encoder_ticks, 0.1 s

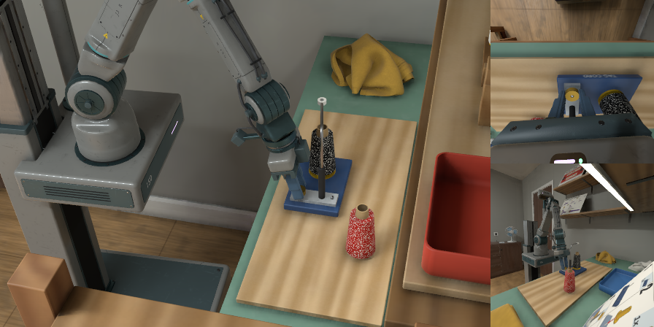R joints -6 25 -26 120 34 27 -47, 525 -112 906, 25 1 -97, -3 100 0, 25. Torso joints 494. Camera 732 -1211 1945, -21 73 -65, 97 22 -7
1976,2332,1754,3413,2435,2358,1514,25,494

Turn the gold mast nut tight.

1808,2363,1600,3417,2419,2348,1868,20,494
